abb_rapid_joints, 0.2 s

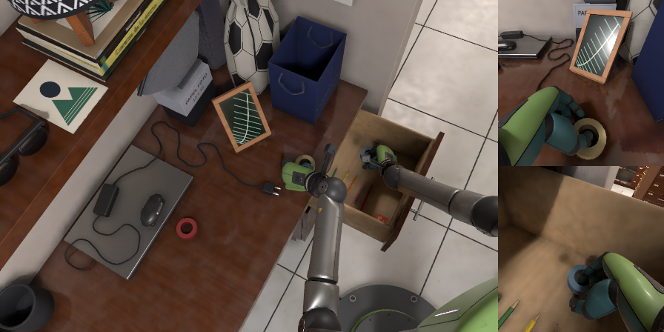R joints 24 5 -26 29 -42 -26 122, 586 -232 18, 32 26 -91, 60 -80 -1, 17, tips 15 25 125, 15 70 125, 7 43 74, -10 41 66, -21 39 60. L joints 23 4 -42 77 -24 -63 112, 620 33 248, 44 -37 -82, -64 -77 0, 16, tips 15 -25 124, 16 -69 125, 6 -43 75, -10 -40 66, -21 -39 60. Camera 189 307 1447, 38 -11 -92, -49 -87 -10
T_ROB_R: MoveAbsJ [24.0,4.7,-26.1,29.2,-42.4,-26.2,122.3], vmax, fine, tool0;
T_ROB_R: g_MoveTo 16.7;
T_ROB_R: Set_thumb [14.6,24.7,124.7];
T_ROB_R: Set_index [15.0,69.5,125.3];
T_ROB_R: Set_middle [6.5,43.2,73.8];
T_ROB_R: Set_ring [-9.6,40.6,65.7];
T_ROB_R: Set_little [-21.2,39.0,59.6];
T_ROB_L: MoveAbsJ [22.8,4.5,-42.4,77.1,-23.8,-63.4,111.6], vmax, fine, tool0;
T_ROB_L: g_MoveTo 16.0;
T_ROB_L: Set_thumb [15.3,-25.0,124.3];
T_ROB_L: Set_index [15.7,-68.8,125.1];
T_ROB_L: Set_middle [6.2,-43.2,74.6];
T_ROB_L: Set_ring [-9.7,-40.2,66.3];
T_ROB_L: Set_little [-21.2,-39.0,59.6];

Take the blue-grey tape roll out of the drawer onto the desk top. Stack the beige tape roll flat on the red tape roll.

T_ROB_R: g_MoveTo 9.6;
T_ROB_R: Set_thumb [14.6,30.7,124.7];
T_ROB_R: Set_index [15.0,65.5,125.3];
T_ROB_R: Set_middle [6.5,43.2,73.6];
T_ROB_R: Set_ring [-9.7,40.6,65.8];
T_ROB_R: Set_little [-20.9,39.0,59.7];
T_ROB_L: g_MoveTo 10.4;
T_ROB_L: Set_thumb [15.3,-30.0,124.3];
T_ROB_L: Set_index [15.7,-64.8,125.1];
T_ROB_L: Set_middle [6.0,-43.3,74.0];
T_ROB_L: Set_ring [-9.8,-40.9,66.1];
T_ROB_L: Set_little [-21.5,-38.6,59.2];
